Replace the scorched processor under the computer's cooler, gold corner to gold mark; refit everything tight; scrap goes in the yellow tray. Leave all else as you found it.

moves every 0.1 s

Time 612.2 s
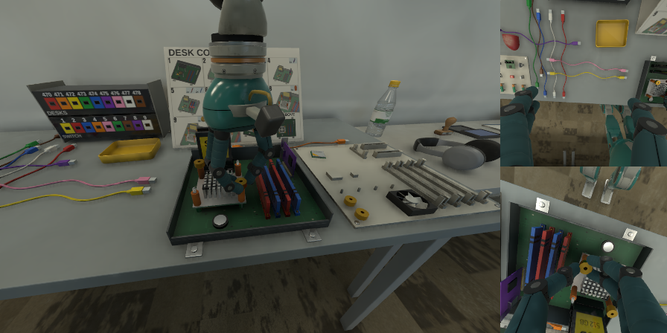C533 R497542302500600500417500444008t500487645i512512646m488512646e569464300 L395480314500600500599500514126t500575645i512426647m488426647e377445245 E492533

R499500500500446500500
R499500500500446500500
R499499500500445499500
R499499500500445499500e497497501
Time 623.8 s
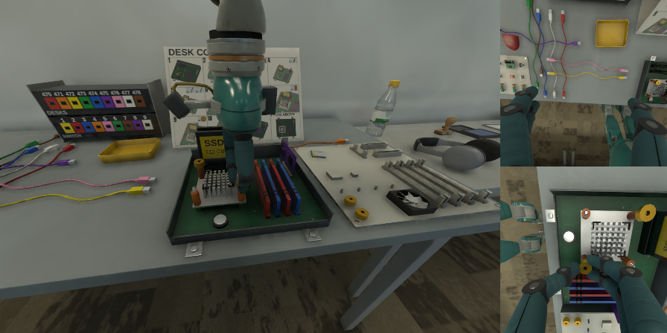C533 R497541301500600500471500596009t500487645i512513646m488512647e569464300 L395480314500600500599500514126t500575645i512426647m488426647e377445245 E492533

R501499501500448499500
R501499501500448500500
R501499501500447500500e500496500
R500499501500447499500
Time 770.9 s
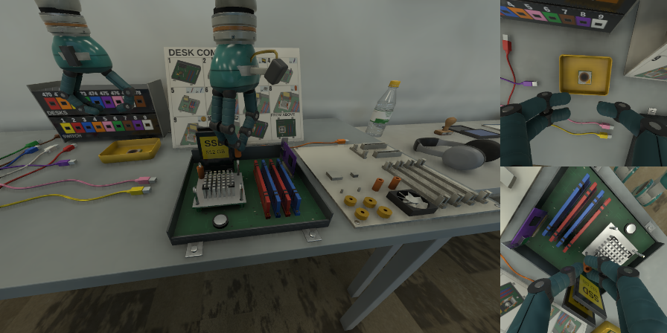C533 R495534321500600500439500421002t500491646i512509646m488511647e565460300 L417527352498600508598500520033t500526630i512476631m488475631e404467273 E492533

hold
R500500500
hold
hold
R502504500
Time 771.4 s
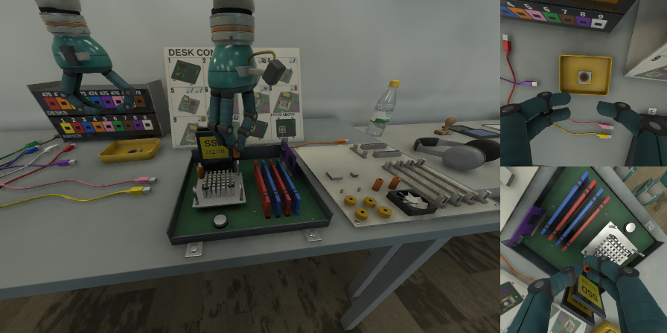C533 R495534321500600500439500420002t500491646i512509646m488511647e565461300 L417527352498600509598500520033t500526630i512476631m488475631e404467273 E492533

R503508500
R502510500
R501508500
hold
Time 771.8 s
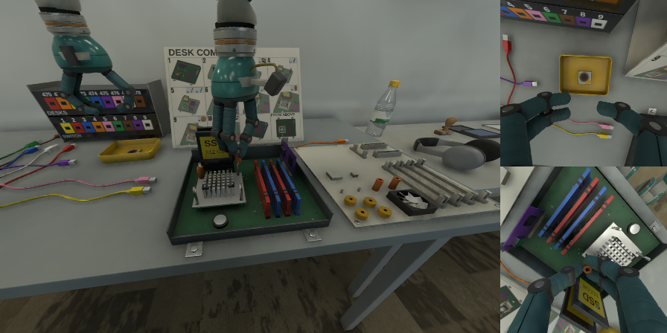C533 R495537321500600500439500421002t500491646i512509646m488511646e565463300 L417527352498600509598500520033t500526630i512476631m488475631e403467273 E492533

hold
hold
R500498500
R500495500
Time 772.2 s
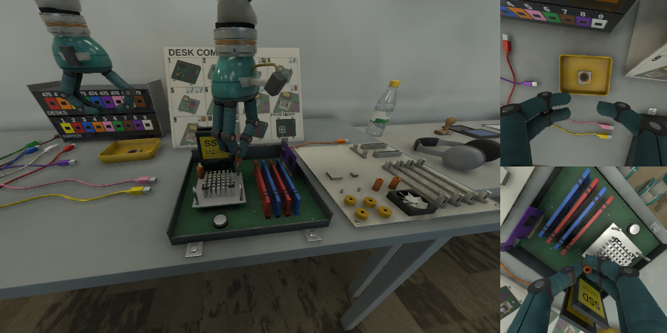C533 R496537321500600500439500421002t500491646i512509646m488511646e565462300 L417527352498600508598500520033t500526630i512476631m488475631e403467273 E492533

hold
hold
hold
R499502501
R498504501
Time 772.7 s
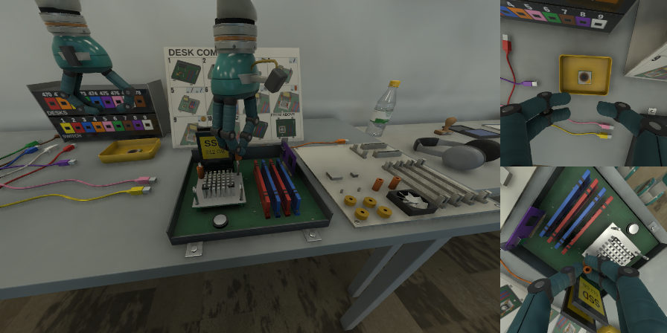C533 R495536321500600500439500421002t500491646i512509646m488511646e565462300 L417527352498600509598500520033t500526630i512476631m488475631e403467273 E492533

R498506501
R499506500
hold
hold
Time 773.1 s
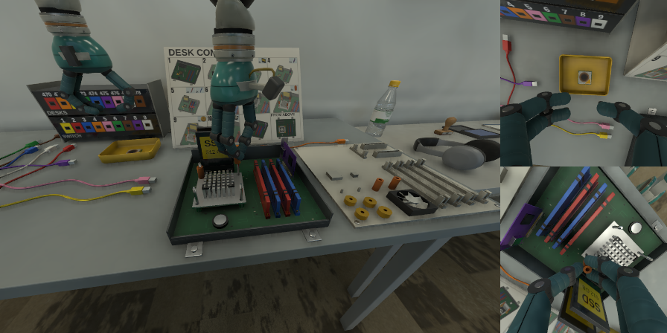C533 R495538322500600500439500421002t500491646i512509646m488511646e565464300 L417527352498600509598500520033t500526630i512476631m488475631e403467273 E492533

R500500500
hold
hold
R500505500
R500510501
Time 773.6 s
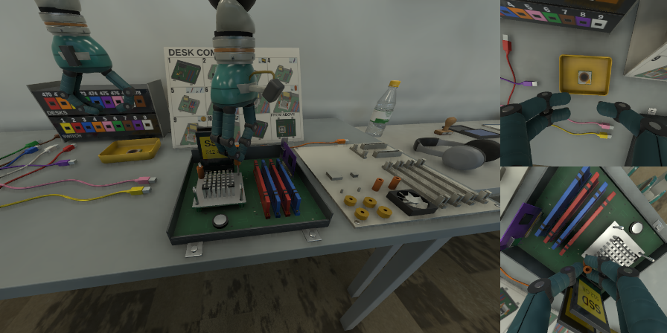C533 R495540322500600500439500421002t500491646i512509646m488511646e565464300 L417527352498600509598500520033t500526630i512476631m488475631e403467273 E492533

R500513501
R500512500
R500511500
R500509500
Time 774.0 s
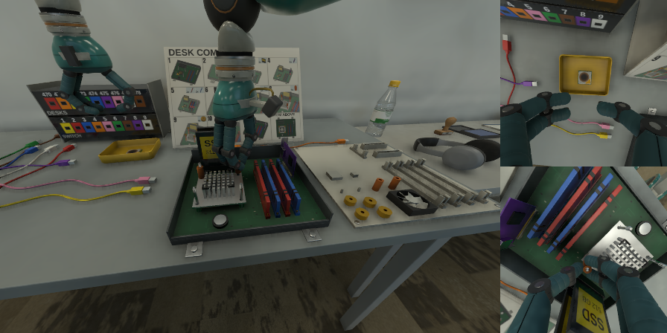C533 R495545322500600500439500420002t500491646i512509646m488511646e564467300 L417527352498600509598500520033t500526630i512476631m488475631e403467273 E492533

R500505500
hold
hold
Rt500500499m500499500
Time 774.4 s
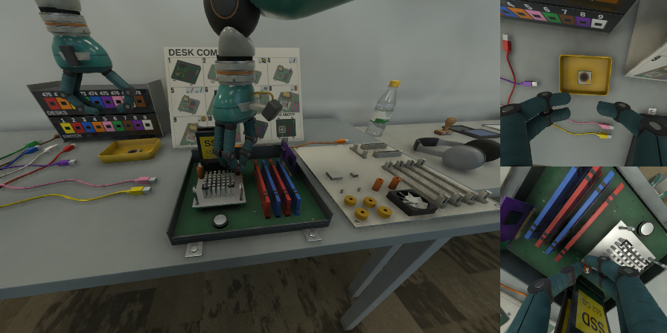C533 R495546322500600500439500420002t500491646i512509646m488511646e564468300 L417527352498600509598500520033t500526630i512476631m488475631e403467273 E492533

Rt500497500i500502501m500501500
Rt500492500i500507501m500505500
Rt500489500i500510500m500508500
Ri500509500m500508500
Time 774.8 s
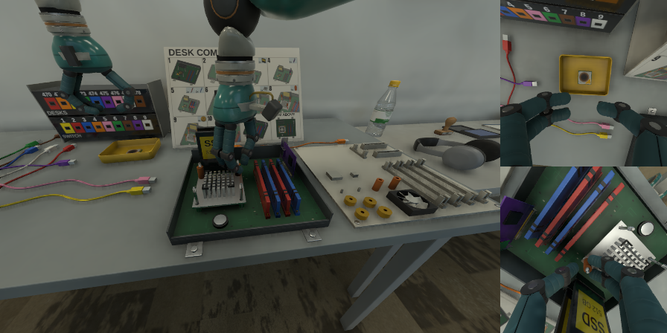C533 R495546322500600500439500421016t500482645i512515646m488516646e564468300 L417527352498600509598500520033t500526630i512476631m488475631e403467273 E492533

Ri500506500
Ri500505500
Ri500505501m500503501
Rm500503501
R499501498
R498501498i500505501m500503500
R498501497m500504500
Ri500506502m500504501
hold
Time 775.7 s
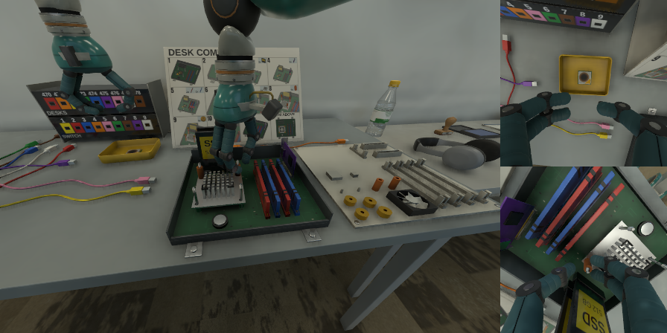C533 R495545322500600500439500421021t500479645i512518646m488518646e564468300 L417527352498600508598500520033t500526630i512476631m488475631e403467273 E492533

R498499498m500505502
R498493497i500507502m500505502e498492500
R499485497m500505502
R505475498m500504501
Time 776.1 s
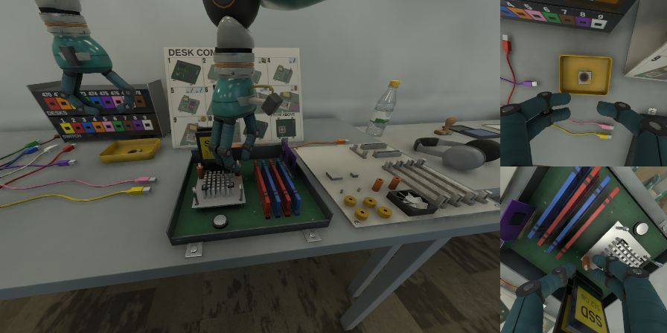C533 R495542321500600500439500420026t500479645i512522647m488521647e564465300 L417527352498600509598500520033t500526630i512476631m488475631e404467273 E492533

R514472499500499500500t500503500i500496500m500496500
R525480499500495500500t500503499i500495498m500495498
R536491498500491499500t500503500i500495499m500494499
R546498497500489499500t500502500i500496499m500497499
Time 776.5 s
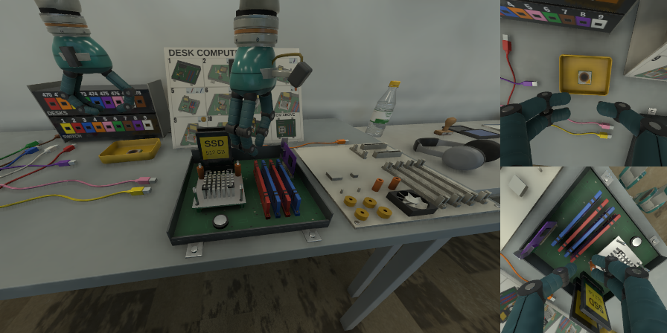C533 R505534320500600500445500416020t500482645i512519646m488518647e575460299 L417528352498600509598500520033t500526630i512476631m488475631e404468273 E492533

R553499497500488500500t500505498i500494498m500495498e548493488
R555500496499488500500t500501500i500499500m500499500e548492484
R554501495499488500500t500504499i500497499m500497499
R555500496500488499500t500499501i500501501m500501501
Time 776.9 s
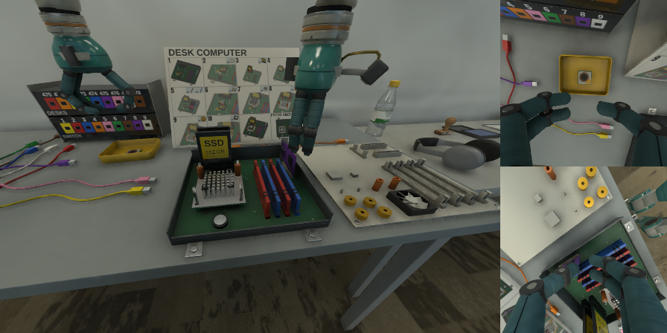C533 R528534318500600500461500408013t500485644i512516646m488515646e596457292 L417527352498600509598500520033t500526630i512476631m488475631e404467273 E492533

R554501496500489499500t500503499i500497499m500497499
R554501496500489500500t500497501i500501501m500501501
R553501497499488500500
R546503497499488499500m500502501e528493475
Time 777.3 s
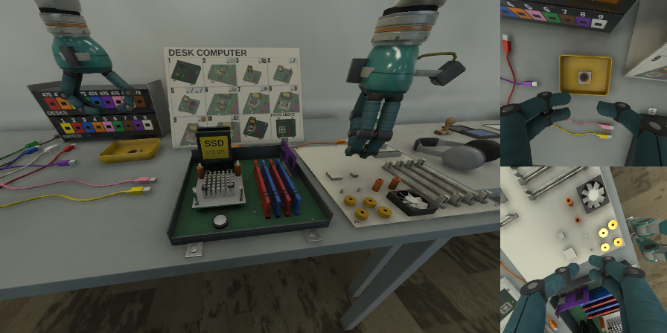C533 R548534317500600501475500403013t500485645i512515646m488514646e613456280 L417527352498600509598500520033t500526630i512476631m488475631e404467273 E492533

R537508497500489499500e521496480
R529519498e515502486
R522528499500498500500
R513524501
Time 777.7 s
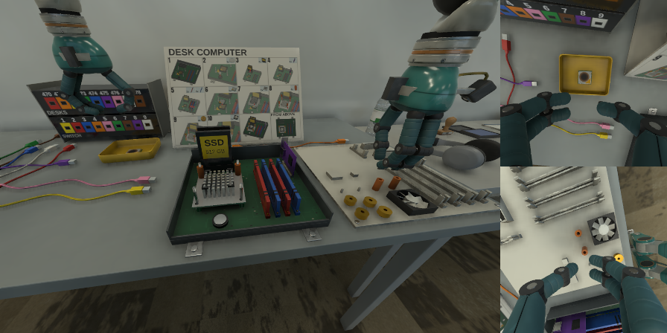C533 R564541316500600500487500401016t500483645i512516647m488516647e620456274 L417527352498600508598500520033t500526630i512476631m488475631e403467273 E492533

R505519500
R500510500
hold
R500500500
hold
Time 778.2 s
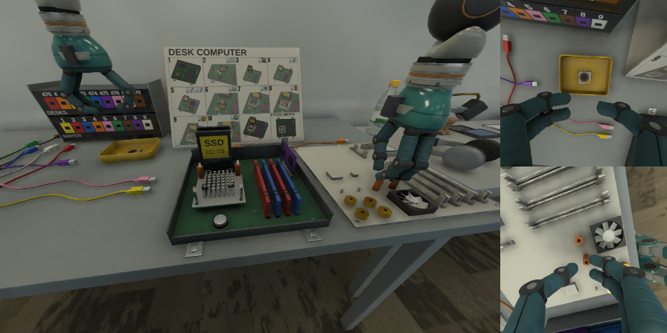C533 R566546316500600500487500401016t500483645i512516647m488516647e620458274 L417527352498600509598500520033t500526630i512476631m488475631e403467273 E492533

R500501500
R500505500
R500510500
R500511500
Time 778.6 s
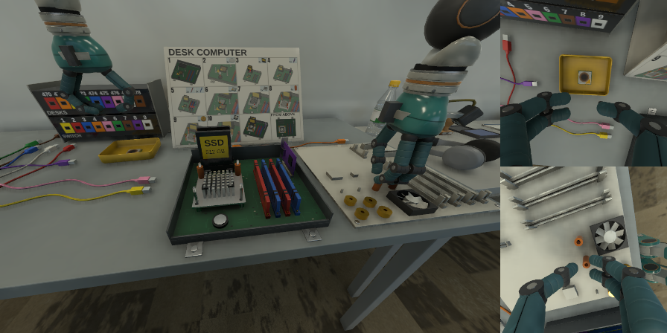C533 R566549316500600500487500401016t500483645i512516647m488516647e620459274 L417527352498600509598500520033t500526630i512476631m488475631e403467273 E492533

R500510500t500503500i500496500m500496500
Rt500504500i500495500m500495500
R500502500t500504500i500495500m500495500
Rt500501499i500498499m500498499
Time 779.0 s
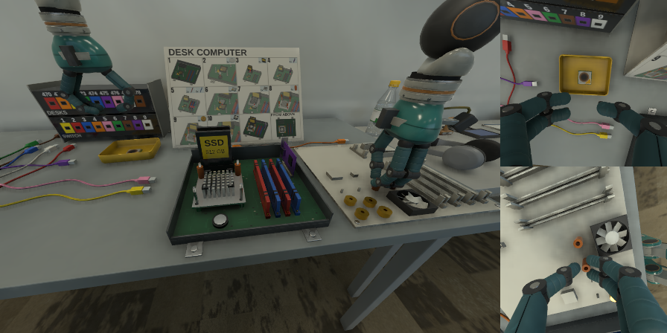C533 R566551316500600500487500401007t500487645i512512647m488511647e620460275 L417527352498600509598500520033t500526630i512476631m488475631e403467273 E492533

Rt500505498i500496498m500496498
Rt500501500i500499500m500499500
Rt500504499i500496499m500497499
Rt500507497i500494498m500494498
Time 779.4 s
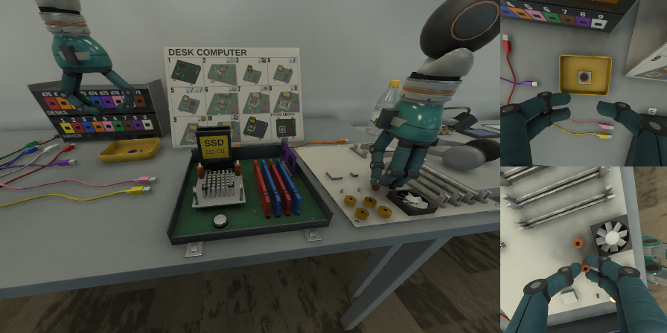C533 R566551316500600500487500401003t500489644i512509646m488509646e620460275 L417527352498600509598500520033t500526630i512476631m488475631e403467273 E492533

Rt500508496i500493497m500493497
R500499500t500507497
R500492500i500496499m500493498
R500482500t500503500i500500501m500496499
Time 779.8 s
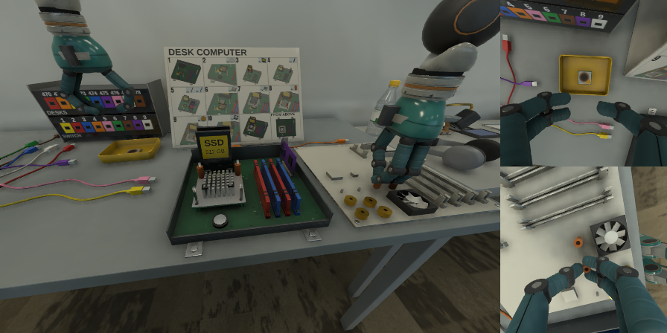C533 R566550316500600500487500401000t500491643i512507645m488508645e620460275 L417527352498600508598500520033t500526630i512476631m488475631e403467273 E492533

R500471500
R497464499i500498499
R484466497m500496499
R469475494t500502499i500498499m500497499e486491513
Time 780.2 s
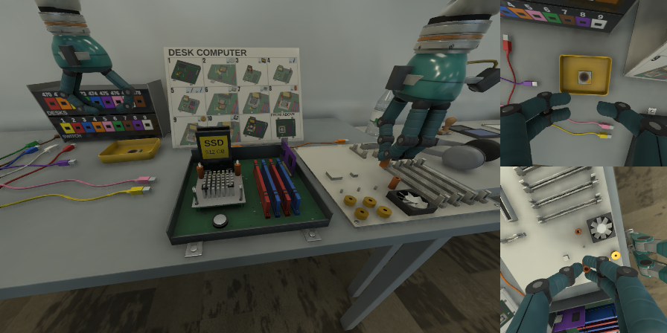C533 R563536315500600501487501401000t500491644i512507645m488509646e621455273 L417527352498600509598500520033t500526630i512476631m488475631e403467273 E492533

R456487492t500501500i500500501m500498500e477496522
R448496490
R445500490t500501500
R445501490t500500499
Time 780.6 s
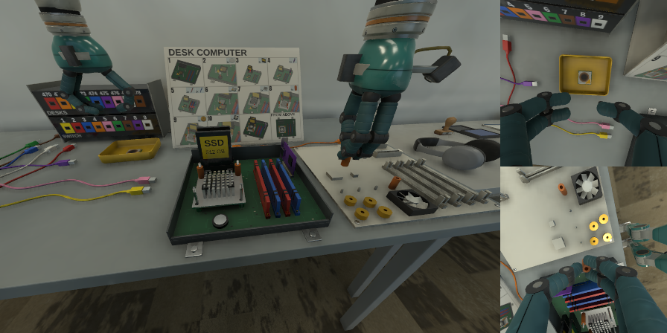C533 R539533311500600500487500401001t500490645i512508646m488509647e609455284 L417527352498600508598500520033t500526630i512476631m488475631e403467273 E492533

R445500490i500500499m500499500
R445500490t500499500i500501500e455503524
R445500489e452502522
R445500489e452504518
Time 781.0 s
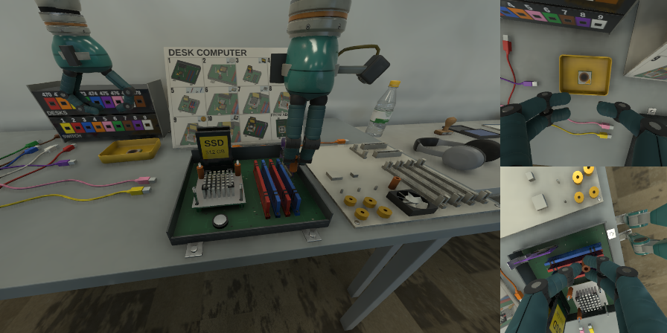C533 R515533306501600500487500401003t500489645i512508646m488509647e590457295 L417527352498600508598500520033t500526630i512476631m488475631e404467273 E492533

R449501490m500499499e454506514
R454500492e458503510
R468503493
R480503496
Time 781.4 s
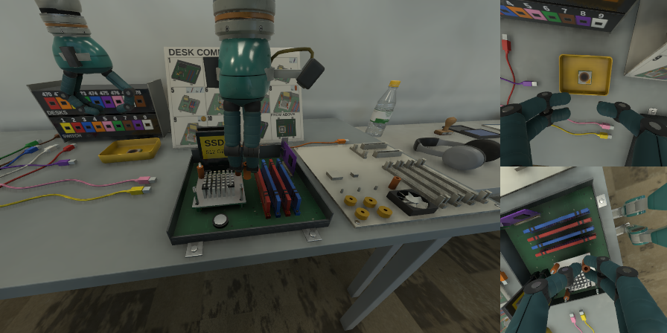C533 R498534303501600500487500401003t500489645i512508646m488509646e572459299 L417527352498600508598500520033t500526630i512476631m488475631e404467273 E492533

R490501499
hold
hold
hold
hold
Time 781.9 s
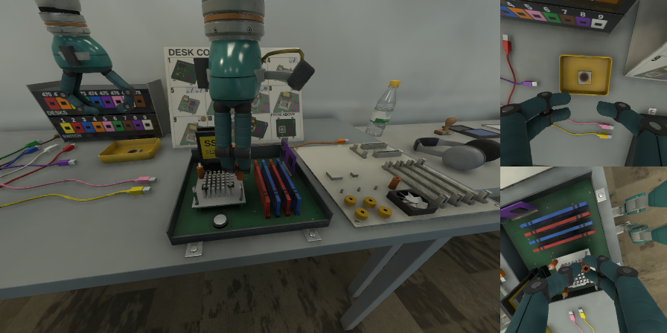C533 R497534303500600500487500401003t500489645i512508646m488509646e570459300 L417527352498600509598500520033t500526630i512476631m488475631e403467273 E492533

R501504499
R501508499
R501509499
R500508500
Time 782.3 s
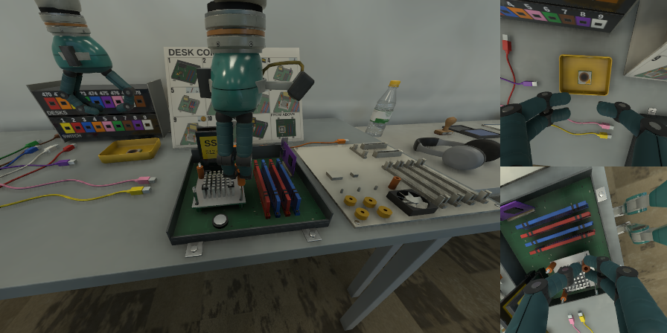C533 R497537303500600500487500401003t500489645i512508646m488509646e570461300 L417527352498600509598500520033t500526630i512476631m488475631e403467273 E492533

R500505500
hold
hold
R500505500
R499510500
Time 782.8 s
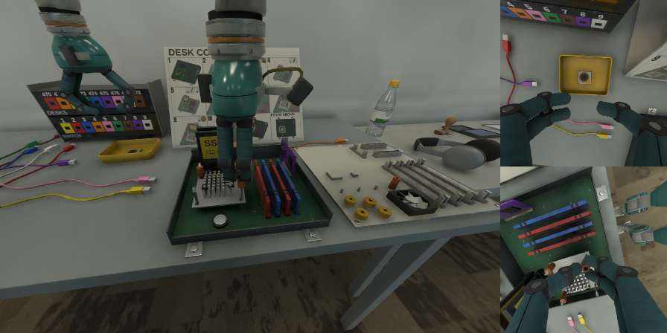C533 R497538303500600500487500401003t500489645i512508646m488509646e570462300 L417527352498600509598500520033t500526630i512476631m488475631e403467273 E492533

R499513500
R499513500
R500512500
R500509500
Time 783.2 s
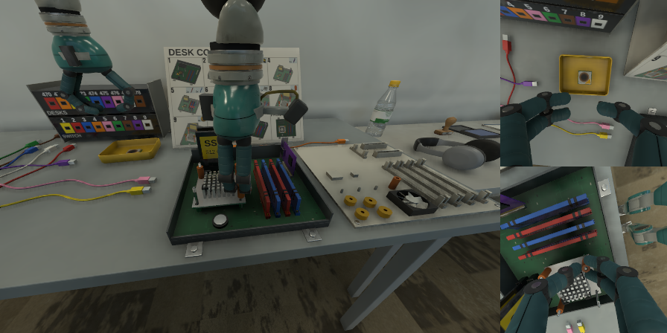C533 R497544303500600500487500401003t500489645i512508646m488509646e569466300 L417527352498600509598500520033t500526630i512476631m488475631e403467273 E492533

R500505501
hold
R500500500
hold
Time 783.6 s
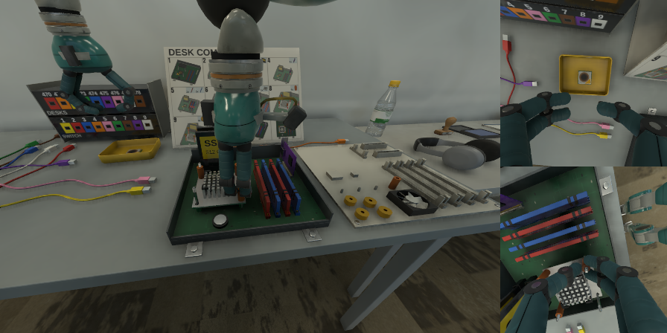C533 R497545303500600500487500401003t500489645i512508646m488509646e569466300 L417527352498600509598500520033t500526630i512476631m488475631e403467273 E492533

hold
Rt500498500i500503500m500503500
Rt500494500i500508500m500507500
Rt500491500i500510500m500510500
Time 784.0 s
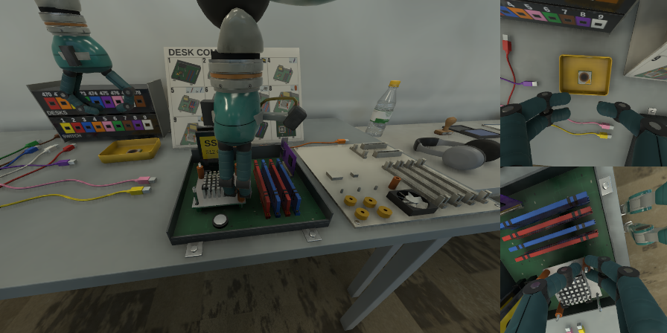C533 R497545303500600500487500401008t500487645i512511646m488511646e569466300 L417527352498600509598500520033t500526630i512476631m488475631e403467273 E492533

Ri500509500m500509500
hold
hold
R500500499m500501500
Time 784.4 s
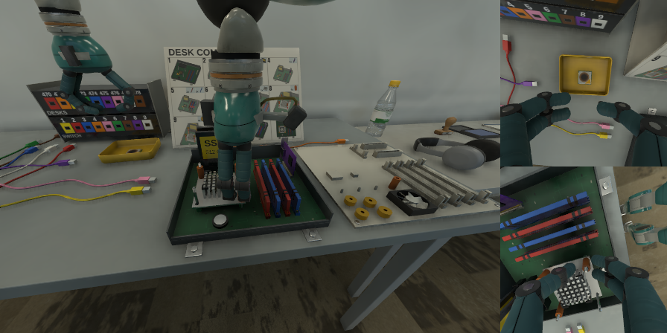C533 R497545303500600500487500401023t500480645i512519646m488520646e569466300 L417527352498600509598500520033t500526630i512476631m488475631e403467273 E492533

R500500498
hold
R500500499
R500500499
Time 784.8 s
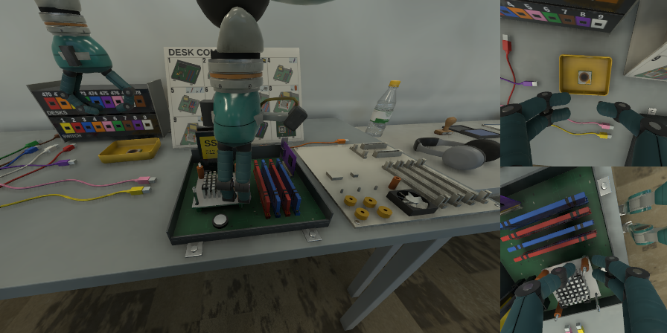C533 R497545302500600500487500401023t500479645i512520646m488520646e569466300 L417527352498600509598500520033t500526630i512476631m488475631e403467273 E492533

R500499499
R500493500
R501485500
R506476501
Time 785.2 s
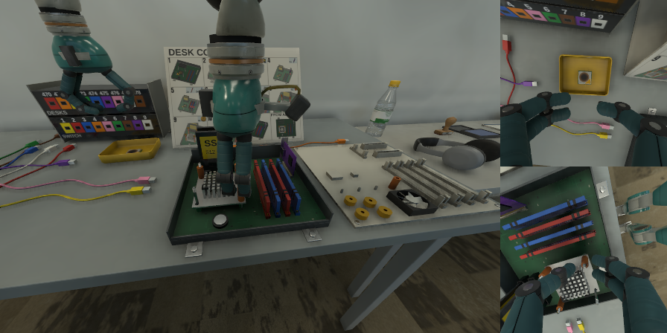C533 R497541302500600500487500401023t500479645i512520646m488520646e569465300 L417527352498600509598500520033t500526630i512476631m488475631e403467273 E492533

R513473502499502500500t500503500i500497500m500497500
R525481504499513500500t500501500i500499500m500499500e525484495
R536492506500524500500t500505499i500496499m500496499
R544498508500529500500t500500501i500500501m500500501
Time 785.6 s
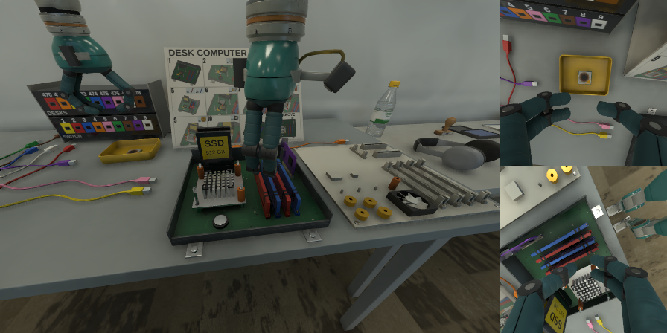C533 R509534304500600500464500407018t500483645i512517646m488517646e580459298 L417527352498600509598500520033t500526630i512476631m488475631e404467273 E492533

R550501509500530500500t500503499i500497499m500497499
R552500509500530500500t500500501i500499501m500499501
R553500509500530500500t500503499i500498499m500498499
R552500509500530500500t500500501i500500501m500500501e541492477
